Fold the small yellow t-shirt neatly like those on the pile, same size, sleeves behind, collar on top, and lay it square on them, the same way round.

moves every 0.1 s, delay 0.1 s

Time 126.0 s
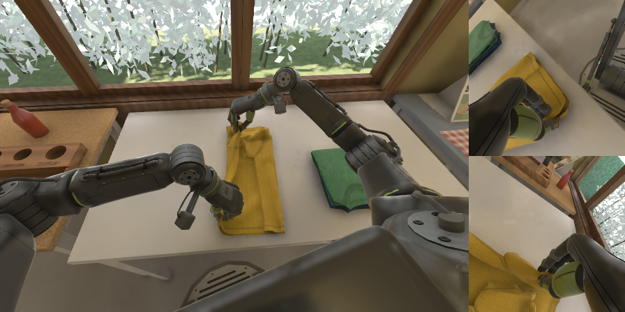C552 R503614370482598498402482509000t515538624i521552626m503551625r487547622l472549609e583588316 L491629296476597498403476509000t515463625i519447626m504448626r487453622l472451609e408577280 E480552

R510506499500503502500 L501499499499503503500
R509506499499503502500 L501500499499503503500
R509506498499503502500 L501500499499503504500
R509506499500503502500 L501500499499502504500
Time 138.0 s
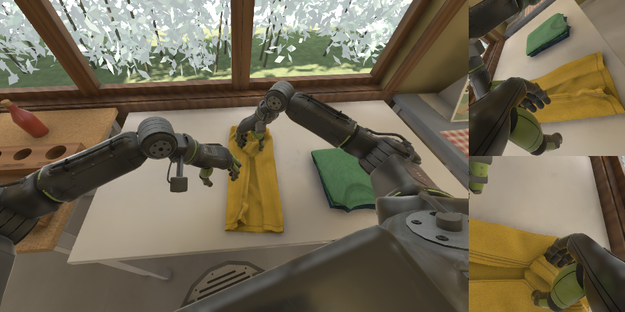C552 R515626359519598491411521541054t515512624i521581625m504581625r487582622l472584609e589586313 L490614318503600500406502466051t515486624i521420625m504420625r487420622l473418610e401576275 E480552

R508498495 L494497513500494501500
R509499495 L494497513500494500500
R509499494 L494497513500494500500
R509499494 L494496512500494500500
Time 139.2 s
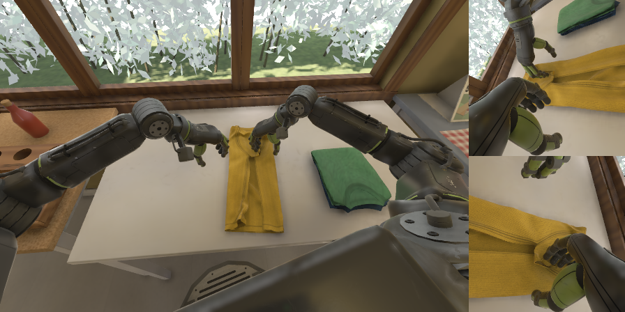C552 R527624354516598492413517545054t515512624i521581625m504581625r487582622l472584609e601582306 L483611335501600500418501443051t515486624i521420625m504420625r487420622l473418610e402574277 E480552

R508486504504508505500 L496498508500496501500
R508486503504509506500 L496498508500496501500
R507486503504509506500 L496498507500497500500
R507485504504508505500 L497498505500497500500e500495502
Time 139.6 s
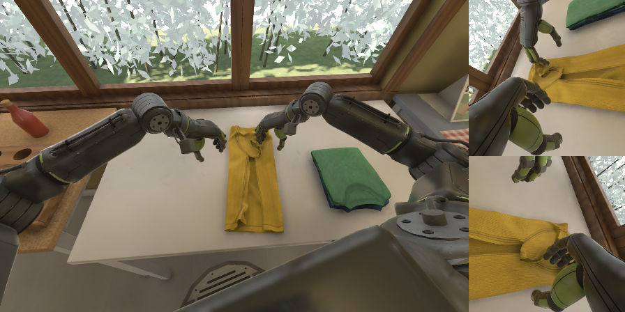C552 R530618356506600497418507557054t515512624i521581625m504581625r487582622l472584609e607578301 L482611339500600500421500439051t515486624i521420625m504420625r487420622l473418610e403573278 E480552

R507486503503508505500 L497498504500497500500
R504491501 L498498502
R501497499501501501500
hold
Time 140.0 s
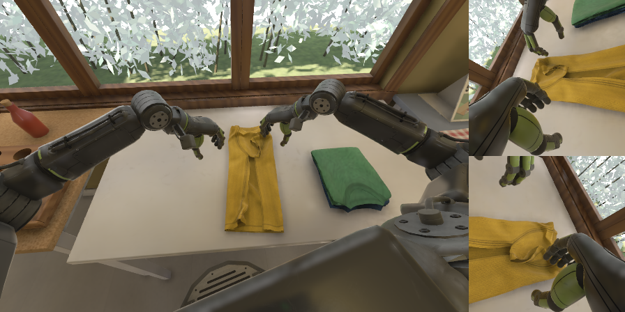C552 R532614358500600500423500564054t515512624i521581625m504581625r487582622l472584609e611574298 L481610341500600500423500436051t515486624i521420625m504420625r487420622l473418610e403571279 E480552

R500499499500500500500
R499498499 L499499499
R497498499 L497499499 B500499499
R494499500 L495499498500499500500 B500499497
R492500500500499500500 L492499497 B500498494
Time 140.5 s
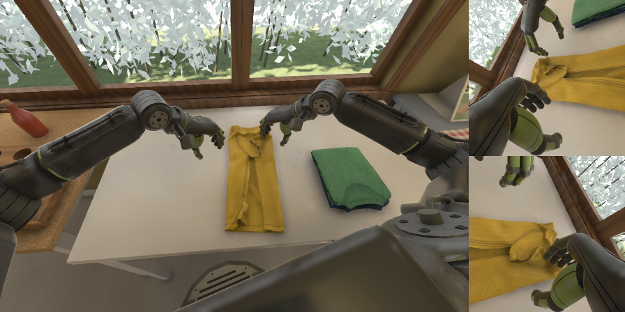C552 R532614358500600500423500564054t515512624i521581625m504581625r487582622l472584609e612574298 L480610341500600500423500436051t515486624i521420625m504420625r487420622l473418610e403571279 E480552

R488499499500498500500 L489499496500498500500 B500496491
R485499499500497500500 L486499496500497500500 B499495489
R483499500500497500500 L485499496500497500500 B499495487
R480498500500497500500 L482499494500497500500 B499494485
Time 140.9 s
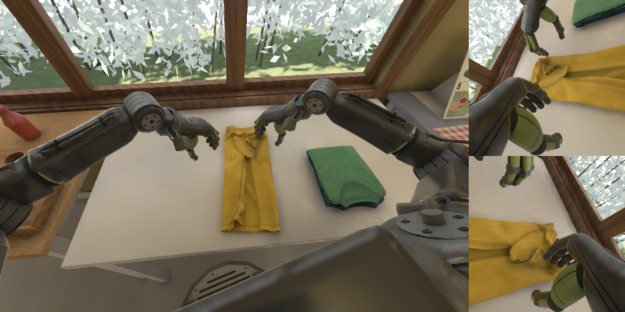C552 R527614358500600500422500562054t515512624i521581625m504581625r487582622l472584609e608577301 L476610340500600500425500434051t515486624i521420625m504420625r487420622l473418610e400571276 E480552

R477499500500497500500e483507513 L479499493500497500500 B499493483
R475500500501497500500 L477499493500497500500 B499492482
R473499499501496500500 L476499492500496500500 B499492480
R472499498500496500500 L475500491500496500500 B499491479
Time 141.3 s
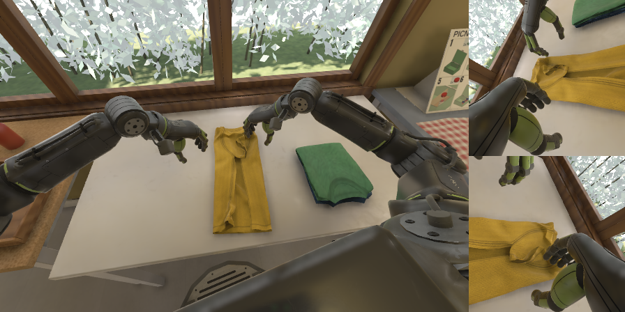C552 R518614358500600500419500558054t515512624i521581625m504581625r487582622l472584609e601582306 L467610338500600500428500430051t515486624i521420625m504420625r487420622l473418610e394571271 E480552

R470498498500496500500 L474499491500496500500 B499491478
R469498498500495500500 L473499490500495500500 B499491478
R469499497500495500500 L473499489500495500500 B499490477
R469499496500495500500 L473499489500495500500 B499490477
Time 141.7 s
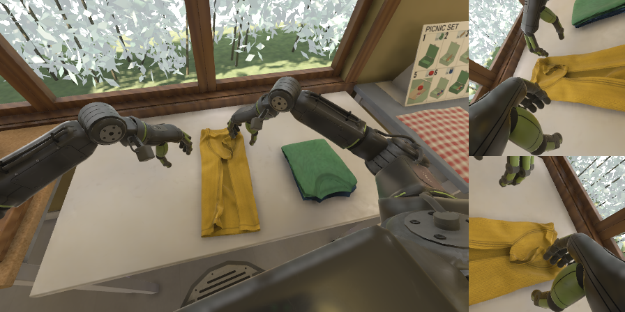C552 R505614358500600500415500553054t515512624i521581625m504581625r487582622l472584609e590586312 L456611334500600500433500426051t515486624i521420625m504420625r487420622l473418610e387571263 E480552

R470499496501495500500 L475499489500496500500 B499490477
R471499495501496500500 L475499488500496500500 B499491478
R472499495500496500500 L475499488500496501500 B499491478
R472498495500496501500 L477499488500496500500 B499491479
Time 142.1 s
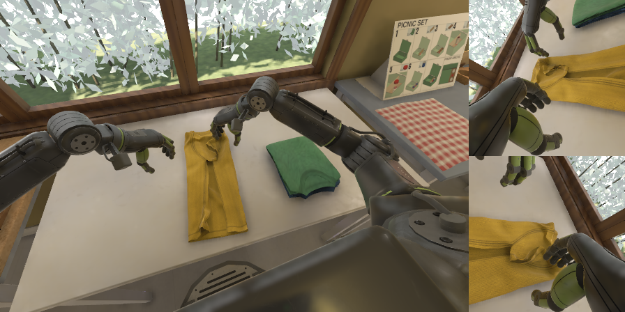C552 R492614357501600500412501547054t515512624i521581625m504581625r487582622l472584609e579588317 L445611329500600500438500421051t515486624i521420625m504420625r487420622l473418610e380571253 E480552

R474499494500496501500 L478499488500496500500 B499492480
R476499494500496500500 L480499489500496500500e490494481 B499493482
R478499495500497500500 L482499490500496500500 B499493483
R481499495500497500500 L484499490499497500500 B500493485
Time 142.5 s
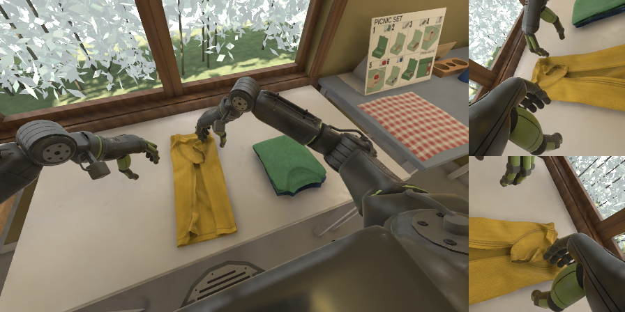C552 R480614355500600500409500541054t515512624i521581625m504581625r487582622l472584609e570589320 L435610324500600500443501418051t515486624i521420625m504420625r487420622l473418610e376569244 E480552

R485499496 L487499491499498500500 B500494487
R487499497501498500500 L489499493500498501500 B499496489
R490499496500498500500 L492499495 B499497491
R493498496 L494499495500499500500 B500497494
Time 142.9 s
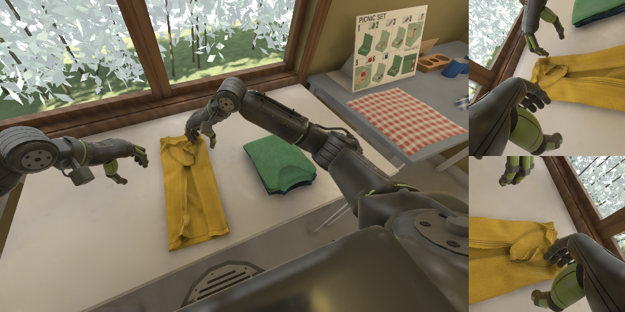C552 R473614353501600500407501538054t515512624i521581625m504581625r487582622l472584609e563589321 L429610321500600500447500415051t515486624i521420625m504420625r487420622l473418610e373567238 E480552

R496499498500499501500 L497499497 B500498497
hold
hold
R500499498 L501499500
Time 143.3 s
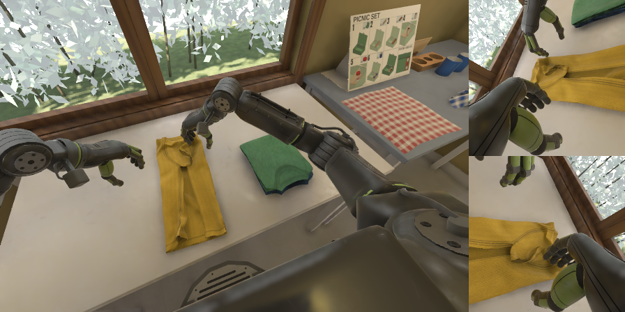C552 R470614352500600500407500536054t515512624i521581625m504581625r487582622l472584609e561589322 L427610320500600500448500415051t515486624i521420625m504420625r487420622l473418610e373567236 E480552

R497503495500503500500 L502502503500498500500
R494507492500506500500 L503505507500495500500
R492508491500508500500 L503506509500494500500
R492508491501508500500 L503506510500494500500
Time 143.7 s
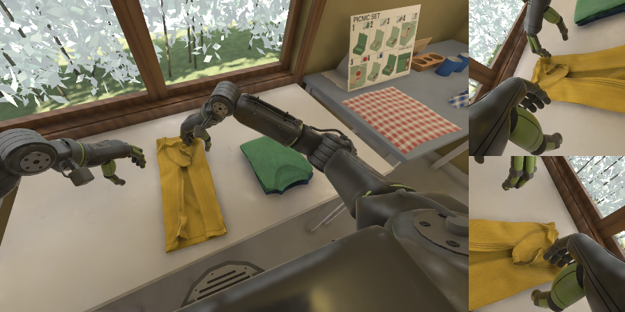C552 R469616351500600500408500540054t515512624i521581625m504581625r487582622l472584609e561591321 L427612322500600500451500413051t515486624i521420625m504420625r487420622l473418610e374568238 E480552

R492509491501507500500 L503506510500494500500
R492508491500507500500 L503505509501494500500
R492508491500508500500 L503505509501494500500
R492508491500508500500 L504506509500494500500
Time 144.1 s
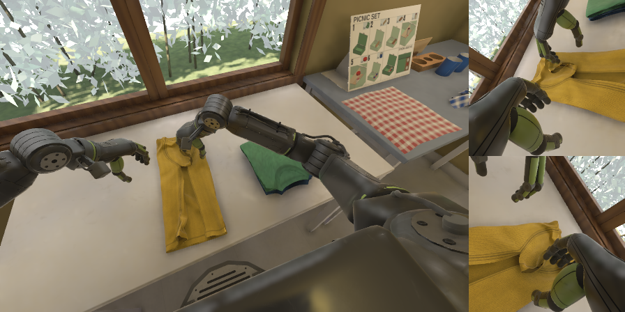C552 R465620347500600500414500551054t515512624i521581625m504581625r487582622l472584609e557594319 L428615326500600500459500409051t515486624i521420625m504420625r487420622l473418610e375570242 E480552

R493509495500506500500 L505508511500495500500
R495509501501505500500 L506511513500495500500
R495509503501504500500 L506512514500494501500
R495508503500504500500 L507511514500494501500
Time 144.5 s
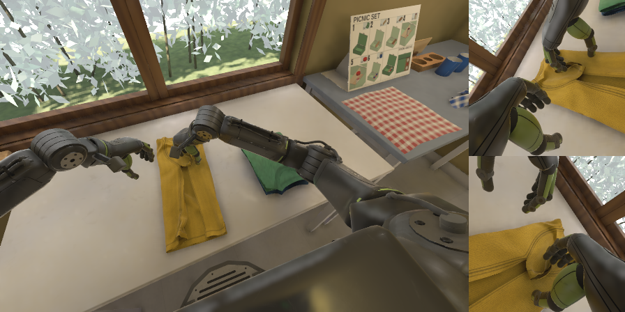C552 R462624346500600500419500559054t515512624i521581625m504581625r487582622l472584609e554597318 L430619331501600500467500406051t515486624i521420625m504420625r487420622l473418610e378573246 E480552

R498504506500503500500 L506508511501496500500
R500501510 L505506508501497500500
R500499512500501500500 L505505507500498500500
R501499512 L505505507500498500500
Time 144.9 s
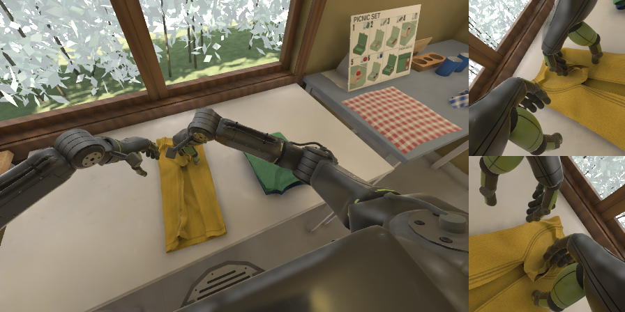C552 R460627349500600500422500562054t515512624i521581625m504581625r487582622l472584609e552597317 L432623337500600500473500404051t515486624i521420625m504420625r487420622l473418610e381576251 E480552

R501499511500501500500 L504505508500498500500
R501500511 L505504508500498500500
R500500512501501501500 L505504507500497500500
R501499512 L505505506
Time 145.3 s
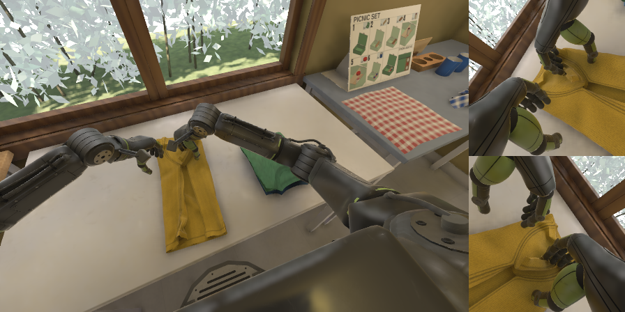C552 R460627354501600500423501563054t515512624i521581625m504581625r487582622l472584609e551596318 L434626340500600500476500403051t515486624i521420625m504420625r487420622l473418610e384578254 E480552

R501499511500501500500 L505505507501498501500
R500499511 L504504508501498501500
R500499510500501500500 L502502509500498500500
R500500509 L500500510
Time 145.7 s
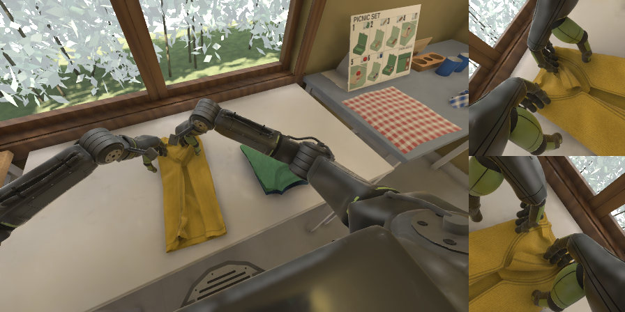C552 R460627359500600500424500565054t515512624i521581625m504581625r487582622l472584609e549595319 L436628344500600500480500402051t515486624i521420625m504420625r487420622l473418610e387580257 E480552

R500500509500501500500 L499499511500499500500
R500499509 L499500511
R500499509501501500500 L499500511501499500500
R500500509 L499499511
